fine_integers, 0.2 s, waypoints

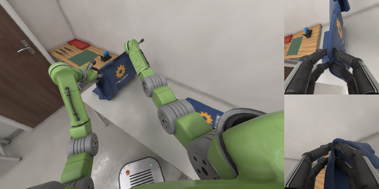R 922 -171 370, 87 -22 -45, -50 -46 -73, 0, tips 18 -2 147, 18 10 147, -18 5 147, -18 -6 145. L 652 121 369, 71 -29 -64, -66 -61 -45, 0, tips 19 7 148, 18 -8 148, -18 -9 149, -18 7 147. Base. Head -15 52. Camera 108 -20 789, 59 -16 -79, -26 -97 0
92214,-17051,37043,-19759,13644,-13853,0,1812,-239,14688,1842,1013,14655,-1842,504,14732,-1842,-634,14530,65203,12125,36861,-24122,13414,-12801,0,1863,654,14813,1842,-811,14762,-1842,-896,14875,-1842,661,14724,0,0,0,-2620,9064

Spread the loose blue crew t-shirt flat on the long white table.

92425,-16926,37168,-19736,13651,-13890,0,1878,2877,12344,1842,-3390,11380,-1842,-3910,11121,-1842,3410,11435,65414,12427,36982,-24111,13405,-12830,0,1845,-2917,12324,1842,3774,11181,-1842,3885,11081,-1842,-3859,11174,-85,-164,0,-2618,9062
